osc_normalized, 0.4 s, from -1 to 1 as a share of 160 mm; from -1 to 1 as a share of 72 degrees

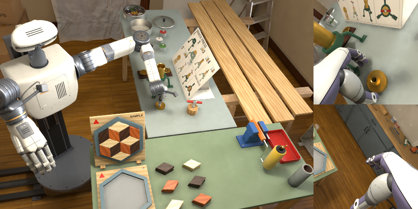R 538 -219 1281, 0 0 -100, 100 0 0, 96, tips 15 -12 123, 21 106 124, 4 106 125, -13 107 122, -28 104 102. L 351 537 858, 0 0 -100, 51 -86 0, 73, tips 15 -2 124, 24 -91 125, 7 -90 125, -10 -40 66, -22 -39 59. Base. Camera 1053 -301 2032, -44 50 -75, 68 73 9

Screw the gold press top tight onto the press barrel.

[0.000, 0.000, 0.000, 0.000, 0.000, 0.000, -1.00, 0.000, 0.000, 0.000, 0.000, 0.000, 0.000, 0.000, 0.000, 0.000, 0.000, 0.000, 0.000, 0.000, 0.000, 0.000, 0.000, -0.001, -0.209, 0.000, 0.000, 0.000, -0.52, 0.000, 0.000, 0.000, 0.000, 0.000, 0.000, 0.000, 0.000, 0.000, 0.000, 0.000, 0.000, 0.000, 0.000, 0.000, 0.000, 0.000, 0.000]
